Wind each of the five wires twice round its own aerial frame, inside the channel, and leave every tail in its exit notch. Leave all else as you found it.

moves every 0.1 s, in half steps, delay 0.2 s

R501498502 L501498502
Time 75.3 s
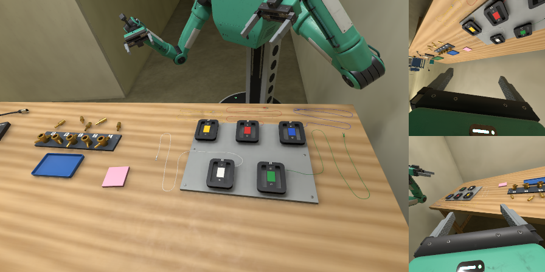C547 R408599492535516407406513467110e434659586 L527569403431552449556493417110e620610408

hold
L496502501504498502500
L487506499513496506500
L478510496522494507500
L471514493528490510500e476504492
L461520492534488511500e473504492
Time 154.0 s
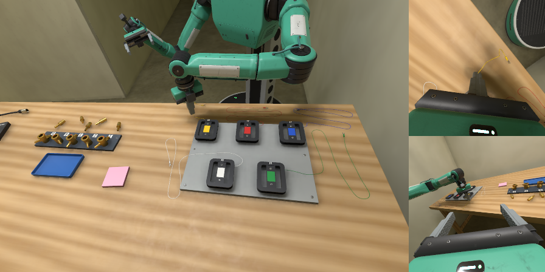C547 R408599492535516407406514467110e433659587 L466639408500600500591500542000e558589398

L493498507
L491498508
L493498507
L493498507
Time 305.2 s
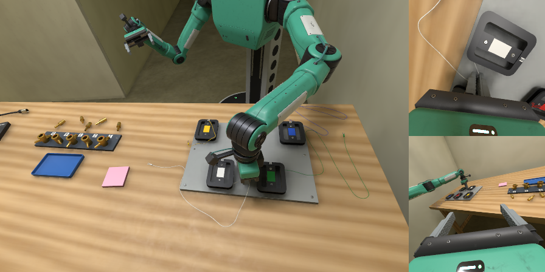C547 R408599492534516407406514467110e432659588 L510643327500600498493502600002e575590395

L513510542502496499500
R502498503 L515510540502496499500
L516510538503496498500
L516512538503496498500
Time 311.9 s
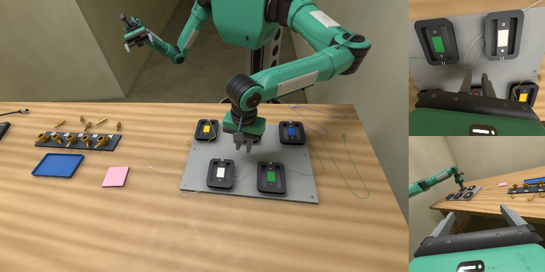C547 R408599492535516407406513467110e432659588 L511631348500600499411500545023e592584395

hold
L501508494499514498491
L500520486499530498500
L501526483500534500500
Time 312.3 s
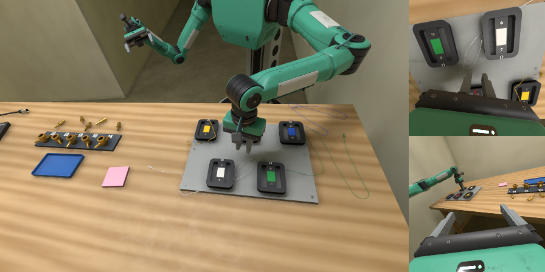C547 R408599492535516407406513467110e432659588 L511631348500600499412500547023e592584395

L499524484500532500500
L499526491500524500500
L501528497500512500500
L502524499500504500500
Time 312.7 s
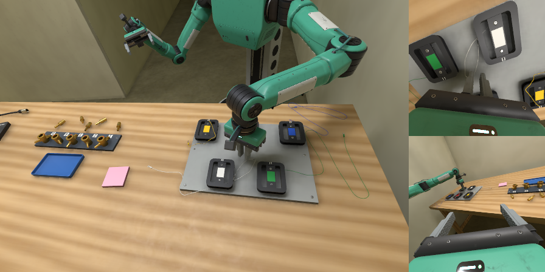C547 R408599492535516407406513467110e432659588 L511637345500600499426501567014e589586395

L500516500
L501514502
L501514502
L501512502
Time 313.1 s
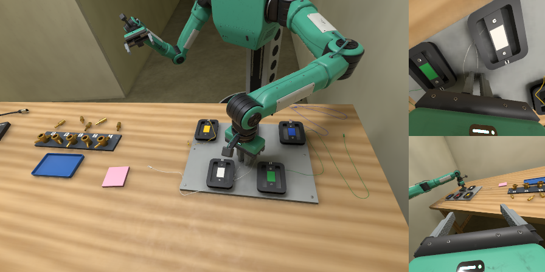C547 R408599492535516407406513467110e432659588 L511642344500600499429501571014e589588395

L501512502500500500495
hold
hold
L504512499
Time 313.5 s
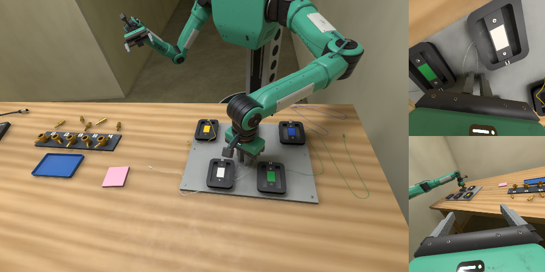C547 R408599492535516407406513467110e432659589 L511643344500600499429501571014e589589395

hold
L506512506
L509512513
L513512520
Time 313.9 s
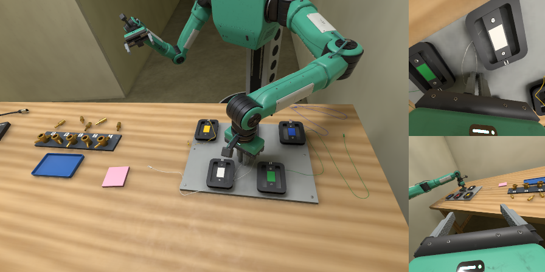C547 R408599492535516407406514467110e432659588 L511643344500600499430500571008e589589395

L516512528e514498500
L516512530
L514512529
L513514523
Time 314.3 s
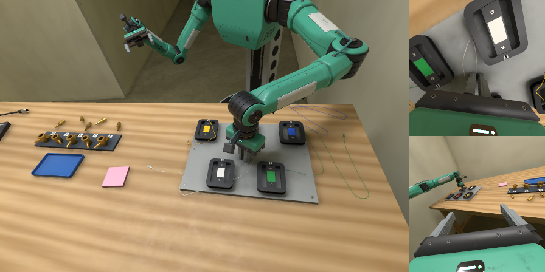C547 R408599492535516407406513467110e432659588 L512643347499600498429501571007e592588395

L509512518
hold
L508510512502500496493
hold
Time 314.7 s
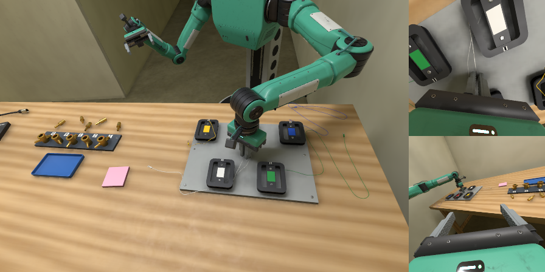C547 R408599492535516407406513467110e431659588 L513643350499600498429501571007e595588396

hold
hold
R503498501
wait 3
L506502508
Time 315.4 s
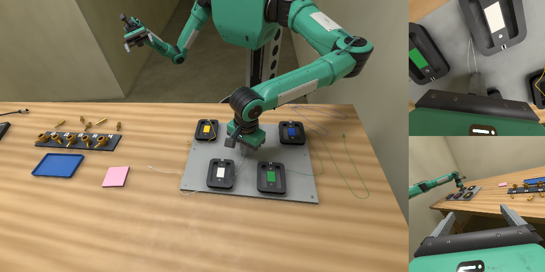C547 R408599492535516407406513467110e431659589 L513643351499600498429501571000e595588396

L502492513501498497500
L498484516
L498480518
L484484523502506499500
L470492527503514498500
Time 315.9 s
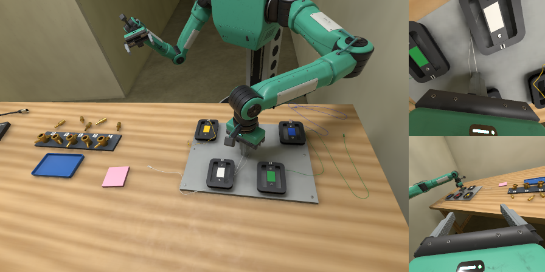C547 R408599492535516408406514467110e432659588 L513641352500600498428501570000e595587396

L463496524503518498500
L460498519503520498500
L458498513503516498500
L458498509503510498500
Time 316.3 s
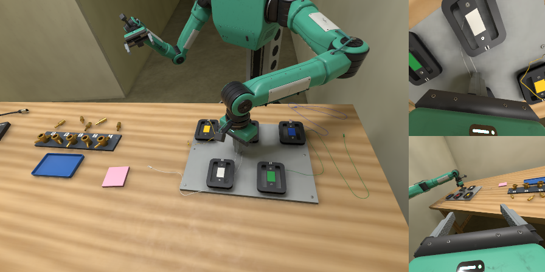C547 R408599492535516407406513467110e431659589 L506640354500600498434502575000e591587395

L463496503502504499500
L471496500
L483496504
R501498502 L493498507501500502500
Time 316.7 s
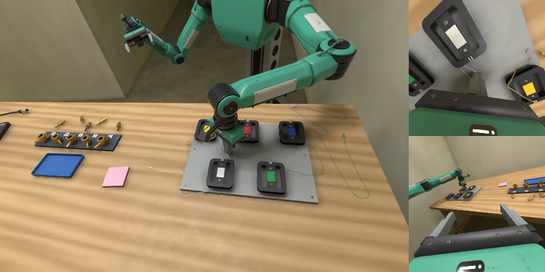C547 R408599492535516407406513467110e432659589 L498640354501600498440502580000e582587395

hold
hold
L494502509
L494510509
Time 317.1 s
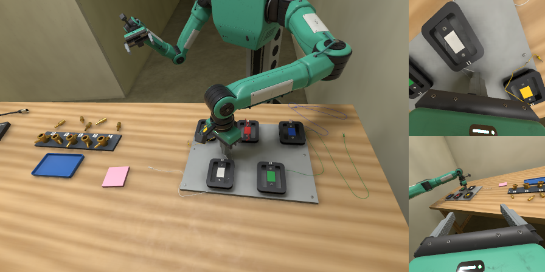C547 R408599492534516407406513467110e431659589 L497640353501600498440502580000e580587395

L497510509503500501500
L497508509
L496510508
L497514507
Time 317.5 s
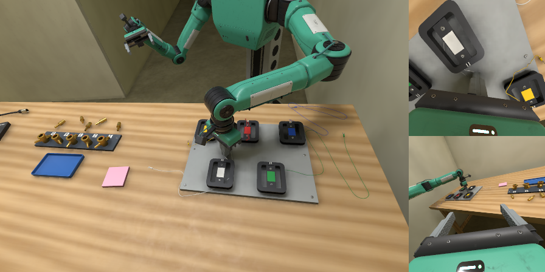C547 R408599492535516407406513467110e431659588 L497642353501600498439502580000e580588395

hold
hold
hold
R499500503 L496510508
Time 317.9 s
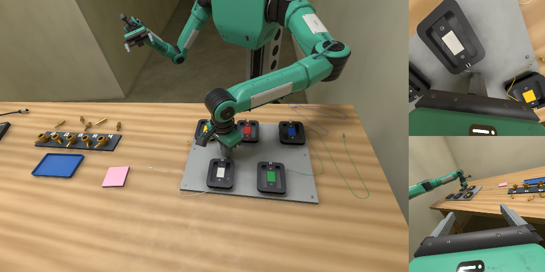C547 R408599492534516407406513467110e432659589 L497643353500600498439502579000e580588395

L501498502500500500500
hold
hold
hold
L501498502500500500500
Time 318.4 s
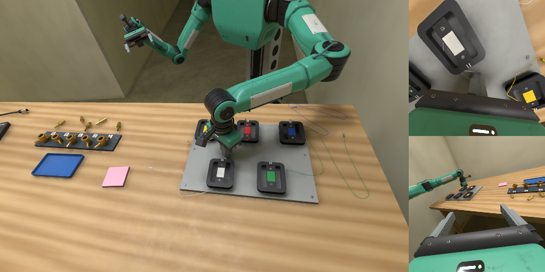C547 R408599492534516407406514467110e432659589 L497643353501600498439502579000e580588395

R501498502
hold
hold
L501498502500500500510
L501498502500500500509
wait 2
